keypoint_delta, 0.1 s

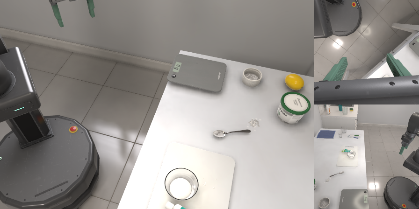R -243 505 740, 1 100 -1, 87 0 50, 87. Camera 1611, 0 78 62, 100 0 0

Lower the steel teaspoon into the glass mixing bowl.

R537521490545499507468499478
